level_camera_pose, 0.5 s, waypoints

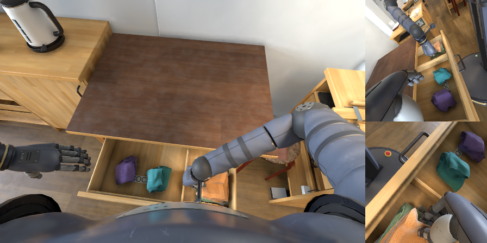R 74 770 113, 52 85 -7, -85 52 11, 3, tips 14 33 125, 21 52 126, 1 50 126, -13 47 122, -28 49 109. L -350 534 115, 0 100 0, -98 0 -18, 96, tips 15 22 118, 21 -115 119, 4 -115 120, -12 -116 116, -28 -113 96. Base. Head 0 62. Camera 1497, 0 88 47, 100 0 0
R518693278552585493415552511003t500500500i500500500m500500500r500500500l500500500 L413634279500600500402500482096t500500500i500500500m500500500r500500500l500500500 B500500500 E500500

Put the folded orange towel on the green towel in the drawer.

R518692278535593495407536512045t501482499i499527499m503525499r500526500l500526501 Li500501500m500499500
